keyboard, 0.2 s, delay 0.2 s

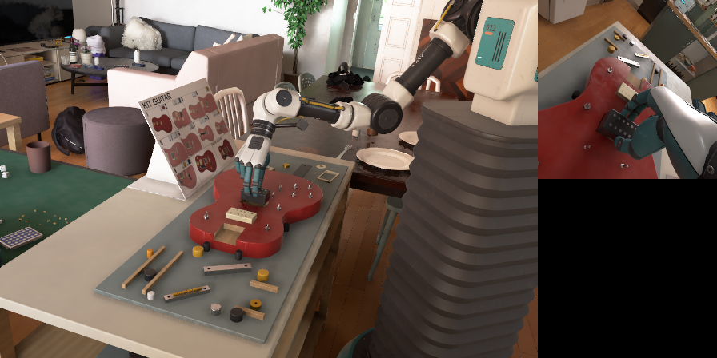R 10 512 1114, 0 100 0, -31 0 -95, 33, tips 15 22 124, 23 70 125, 6 70 125, -10 43 56, -22 42 51. Base. Camera 604, 3 40 92, 100 -9 0

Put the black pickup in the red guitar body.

> d1 f3 w1 k2 j2 x15
